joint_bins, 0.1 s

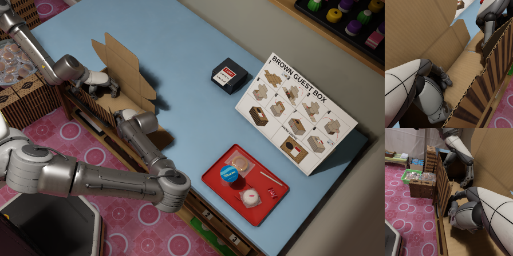R joints 50 56 -82 117 68 -32 16, 481 -96 815, -28 15 -95, 49 87 -1, 0, tips 27 86 101, 31 118 131, 6 43 71, -11 41 64. L joints 61 49 -102 116 10 -49 91, 541 77 818, -1 -5 -100, -89 46 -1, 55, tips 13 -16 134, 25 -86 135, 6 -87 135, -11 -86 131. Torso joints 771. Base. Camera 14 -765 2213, 42 29 -86, 67 -73 8

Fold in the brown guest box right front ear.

116 128 136 132 103 124 145 0 128 128 128 128 128 128 128 128 128 128 128 128 128 128 128 128 128 128 128 135 128 128 128 128 128 128 128 128 128 128 128 128 128 128 128 128
